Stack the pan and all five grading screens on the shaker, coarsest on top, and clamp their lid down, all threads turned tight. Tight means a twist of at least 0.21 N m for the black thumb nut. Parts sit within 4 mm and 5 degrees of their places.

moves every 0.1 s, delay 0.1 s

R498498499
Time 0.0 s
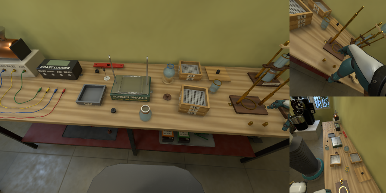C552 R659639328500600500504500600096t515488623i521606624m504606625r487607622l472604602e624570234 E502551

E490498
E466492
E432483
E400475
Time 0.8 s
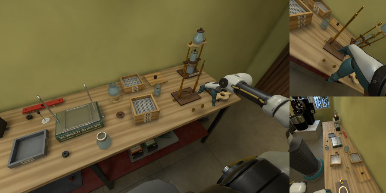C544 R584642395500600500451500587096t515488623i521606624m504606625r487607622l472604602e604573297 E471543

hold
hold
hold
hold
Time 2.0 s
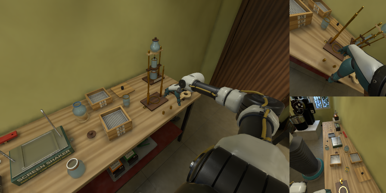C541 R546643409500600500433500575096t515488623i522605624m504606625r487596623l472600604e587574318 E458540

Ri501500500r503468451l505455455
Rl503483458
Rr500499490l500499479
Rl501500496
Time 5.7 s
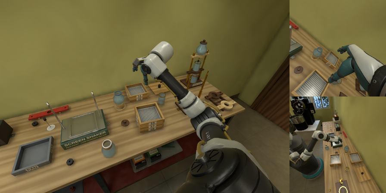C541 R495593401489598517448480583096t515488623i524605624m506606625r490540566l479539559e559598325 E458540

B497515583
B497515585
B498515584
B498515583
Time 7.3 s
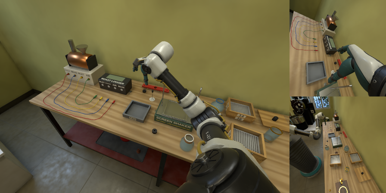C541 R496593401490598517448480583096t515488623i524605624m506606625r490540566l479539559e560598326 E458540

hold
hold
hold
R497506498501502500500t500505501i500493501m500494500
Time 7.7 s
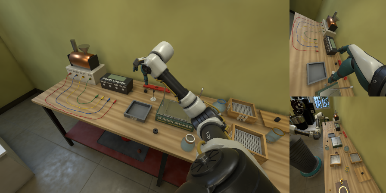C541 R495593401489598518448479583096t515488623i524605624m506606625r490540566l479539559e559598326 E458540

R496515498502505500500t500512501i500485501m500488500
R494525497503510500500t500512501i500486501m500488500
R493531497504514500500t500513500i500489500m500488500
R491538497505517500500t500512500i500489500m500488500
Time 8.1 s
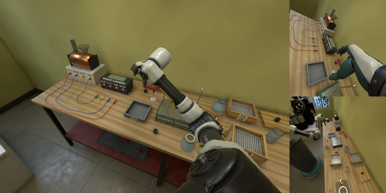C541 R494599401490597521455477586081t515498624i524592626m506596625r490540566l479539559e556604323 E458540

R490542497506518500500t500513500i500489500m500488500
R490546497506519500500t500513500i500489500m500488500
R490550497506519500500t500511500i500488500m500488500
R489553498506519500500t500510500i500488500m500488500
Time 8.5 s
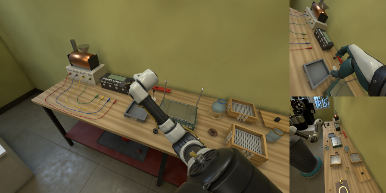C541 R491617400496595529478470593053t515513624i524579626m506582625r490540566l479539559e540621310 E458540

R489555498507519500500t500509500i500494500m500489500
R489554498507519500500t500507500i500496500m500495500
R490552497506519500500t500503500m500497500
R491548498506519500500t500499500i500498500
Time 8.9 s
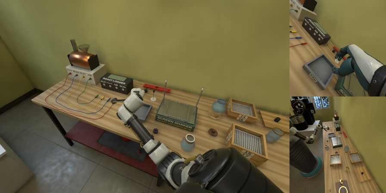C541 R487640400505593537504463593030t515524624i524569626m506568625r490540566l479539559e525630296 E458540

R492543498507519500500t500505499i500496499m500496499r500500499l500500499
R493533499506516500500t500502500i500499500m500499500r499500500l500499500
R495525499505513501500
R498516499503508501500i500502500l500500501
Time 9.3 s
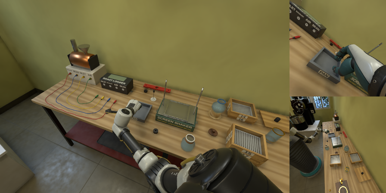C541 R484659400515589542527455585024t515527624i524566625m506566625r490540566l479539559e515631292 E458540

R499511498501504500500
R500506499
R500502499r501500500
hold
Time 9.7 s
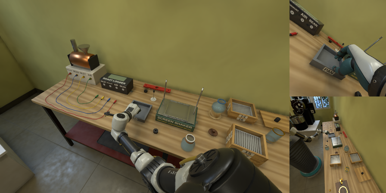C541 R483665400518588543534453582026t515526624i524567625m506567625r489540566l478539560e512630293 E458540

hold
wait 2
R500497498
R500496498
hold
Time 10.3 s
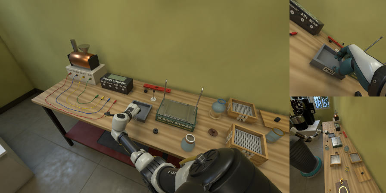C541 R483665400518588543534453582026t515526624i524567625m506567625r490540566l479539560e512630293 E458540

hold
hold
R500506499
R501514499501501500500
R501519499
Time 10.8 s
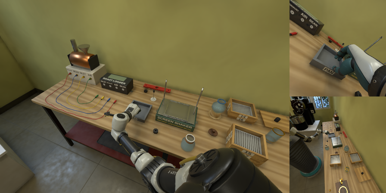C541 R483666400518588543534453582026t515526624i524567625m506567625r490540566l479539560e512630293 E458540

R501520499
R500517499
R500513499
R500506499
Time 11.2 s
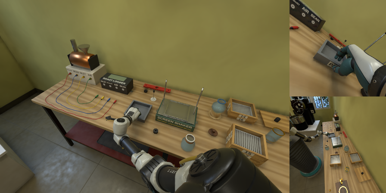C541 R484674400519588543535453581026t515526624i524567625m506567625r490540566l479539560e511629294 E458540

hold
hold
Rt500505500i500496500m500495500
hold
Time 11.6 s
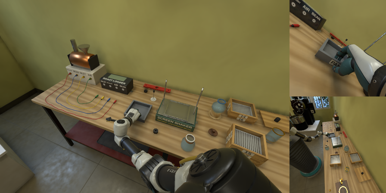C541 R484676400519588543534453581025t515527624i524567625m506567625r490540566l479539560e511629294 E458540

Rt500505500i500496500m500495500
Rt500499500i500495500m500495500
Rm500495500
Ri500495500m500495500
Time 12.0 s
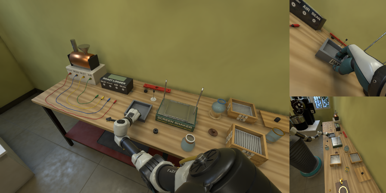C541 R484676400519588543534453581016t515529625i524562625m506560626r490540566l479539560e511629294 E458540

Ri500495500m500495500
Ri500495500m500494500
Ri500495500m500500499
Ri500495500
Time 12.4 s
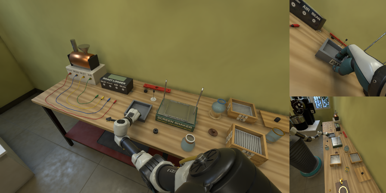C541 R484676400519588543534453581013t515528625i524556626m506555626r490540566l479539560e511629294 E458540

Rt500503500i500497500m500498499
Rt501509498i499498499m500494499r500500499l500500499
Rt501514496i498495497m500492497r500500497l501500497
Rt501517495i498493496m500492496
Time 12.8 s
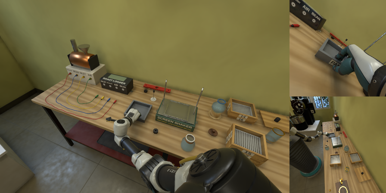C541 R484676400519588543534453581010t515529625i524554626m506554626r490540566l478539559e511629294 E458540

R500497499t501515496r500500497
R500493499t501515496m499491497r500500497l501500497
R500487499i499493498m499491496
R499482499r499500497
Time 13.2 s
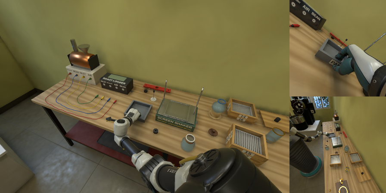C541 R484675400519588543534453581009t515530624i524554625m507554626r491540562l479539556e511629294 E458540

R499479498r499500497l500500498
R500480498
R500483499t502515496r500501497l500500498
R500490499501500500500
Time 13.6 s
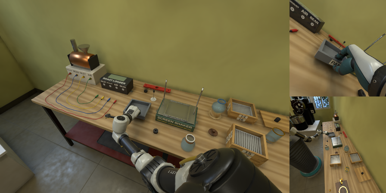C541 R484669400518588543535453581009t514530624i524554626m508554626r490540559l479539553e511629293 E458540

hold
Rm498490495r500501499l500501499
hold
R500495498
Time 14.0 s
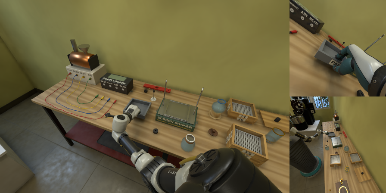C541 R484668400518588543535453581010t515530624i525554626m507554626r490541557l479540552e512630293 E458540

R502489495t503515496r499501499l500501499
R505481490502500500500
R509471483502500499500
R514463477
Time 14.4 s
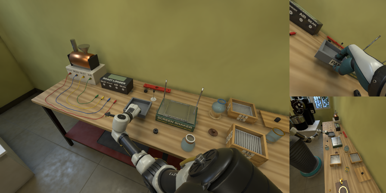C541 R485663397518588544535453581010t515530624i525554626m507554626r490542556l478541551e513631291 E458540

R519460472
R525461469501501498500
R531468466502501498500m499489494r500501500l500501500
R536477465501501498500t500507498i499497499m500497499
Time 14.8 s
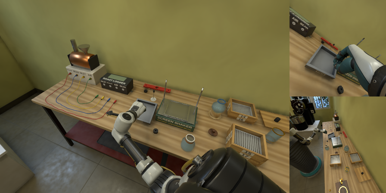C541 R494647386520587545534451580000t517539622i523549624m506546622r490542556l478541551e520635282 E458540

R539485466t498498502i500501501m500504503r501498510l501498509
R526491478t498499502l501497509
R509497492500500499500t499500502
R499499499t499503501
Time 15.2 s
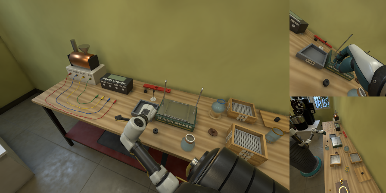C541 R506642376521587545534450580000t515538624i523551625m506549625r491540565l479539559e533637273 E458540

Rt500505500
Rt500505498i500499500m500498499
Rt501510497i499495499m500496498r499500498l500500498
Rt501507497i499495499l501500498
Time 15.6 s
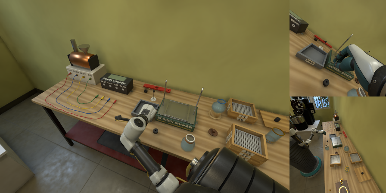C541 R506642375521587545534450580000t515541624i524551625m506550625r491540566l479539560e534637273 E458540

R498502503t500504498i500499499m500500499r500500498
R496507510t500495500i501508501m500508500r501500500l501500500
R492514519499500501500t500487500i502514500m500517501r500500502l500500501
R490520527t500485501i501516501m500514501
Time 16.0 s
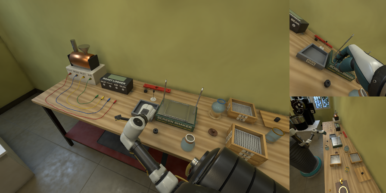C541 R505644378521587545534450580000t515540624i524554626m506554625r491540564l479539558e533637275 E458540

R487524533499500502500i499511499m500511500l500500501
R485527536i499505500m500504500
R485527534
R487526531500500501500
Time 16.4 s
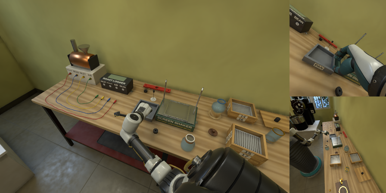C541 R500656392520588543535452581025t515527625i524567625m506567625r490540566l479539559e528635284 E458540

R491519522
R494513513
R497507505500500500500
R498503502
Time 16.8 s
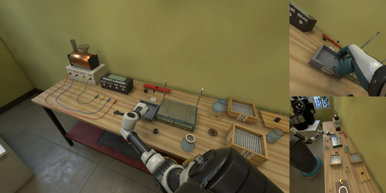C541 R497664401519588543535453581026t515526625i524567626m506567626r490540566l479539559e522632292 E458540

hold
hold
R500506499
R499514499
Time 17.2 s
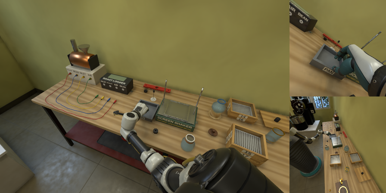C541 R496665401519588543536453581026t515526625i524567626m506567626r490540566l479539559e521631293 E458540

R499519498
R499519498
R500516499
R500512499
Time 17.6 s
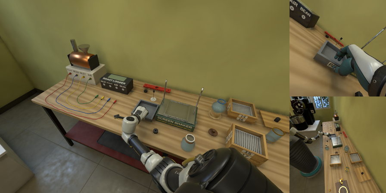C541 R496673401519588543536453581026t515526625i524567626m506567626r490540566l479539559e520631293 E458540

hold
hold
R500498499
hold
Rt500506500i500494500m500495500
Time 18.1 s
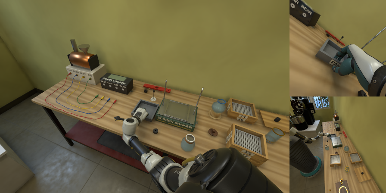C541 R496676401519588543535453581026t515526625i524567626m506567626r490540566l479539559e520631293 E458540

hold
Rt500506500i500494500m500494500
Rt500505500i500493500m500494500
Rt500500499i500494500m500494500
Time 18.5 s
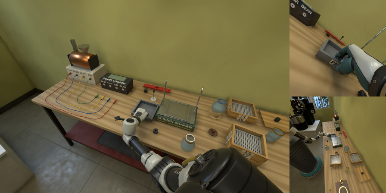C541 R496676401519588543535453581015t515531625i524561626m506562626r490540566l479539559e520631293 E458540

Ri500493500m500494500
Rt500503499i499497499m500499499
Rt500511498i499496498m500498498r500500499
Rt501518495i498494497m500496497r500500497l500500498
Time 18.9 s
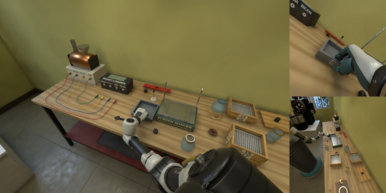C541 R496676401519588543536453581011t515531624i524556626m506557625r490540566l479539559e520631293 E458540

Rt502520494i498491497m499493497l501500497
R499497499i498490496m499492496r500500497
R499492499r500500497l501501497
R499485499t502517494
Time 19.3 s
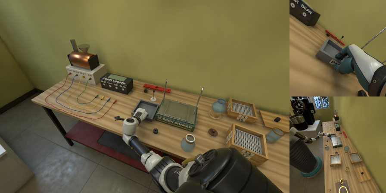C541 R496676401519588543536453581008t515534624i524557626m506558625r490540563l479539557e520631293 E458540

R500478499r500500497l500500498
R500474499r500501497l500500498
R500473499
R499475499m500490496r500501497l500501498
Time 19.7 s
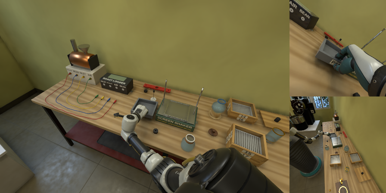C541 R496668401519589542536454581008t514534624i524557626m506559626r490540559l479540554e521631292 E458540

R498479499
R498484499
R499489499t504516495m499490495r500501499l500501499
hold
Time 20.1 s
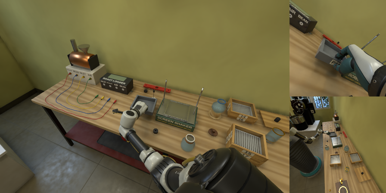C541 R495661401519589542536454581008t514534624i524557626m507559626r490541557l479541552e521631293 E458540

hold
R500497499502500500500r499501499
hold
hold
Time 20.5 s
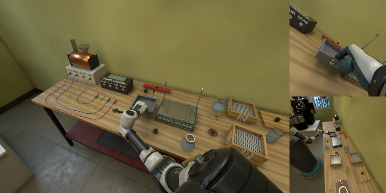C541 R495661401519588543536453581009t515534624i524557626m506559626r490542556l478541551e521631293 E458540

R497492494
R494487489
R492481483501500499500
R492477478
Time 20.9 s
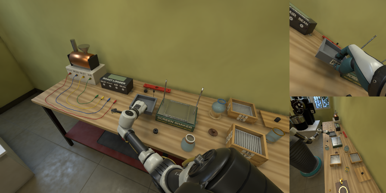C541 R494658399519588543536453581009t515534624i524557626m506559626r490542556l478541551e520632291 E458540

R496474471501500498500
R503474466500501498500
R515477462500501498500
R524480461
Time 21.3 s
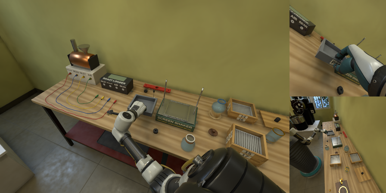C541 R494648387521588543535453581009t514534624i524557626m506559626r490542556l478541551e520634284 E458540

R532485462501501498500t505517494m499489494r500501500
R537489465501501498500
R541492468
R543493471500501498500
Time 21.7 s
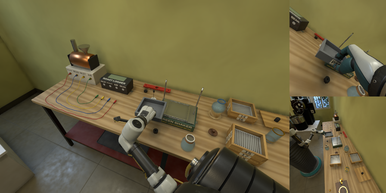C541 R505644374523588543535452580009t515534624i524557626m506559626r490543556l478541551e532637272 E458540

R545495477
R546497483501501498500
R545500493501501498500
R542502503500501498500
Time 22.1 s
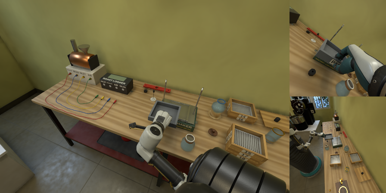C541 R527643363524587542534451580008t516534624i524557626m506558626r490543556l478541551e556634266 E458540

R538504517500501498500
R534506528
R528507535501501498500
R523507537
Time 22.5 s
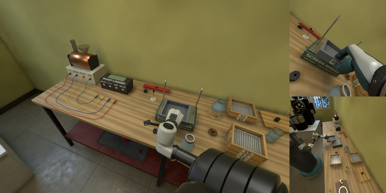C541 R543646372526587542534451580008t516534624i524557626m506558626r490543556l478541551e580619277 E458540

R516506534501500498500
R511505528
R506504519
R503503512
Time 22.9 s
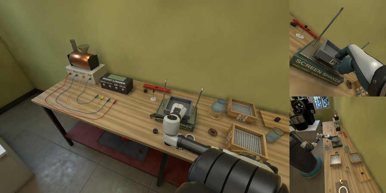C541 R550649385528587542534451580009t516534624i525557626m506558626r490543556l478541551e585611287 E458540

R501501506t503516495
R500500503
hold
hold
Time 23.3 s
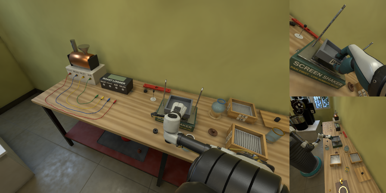C541 R551651388528587542534451580009t516534624i524557626m506558626r490543556l478541551e583612288 E458540

hold
hold
hold
hold
R498498500
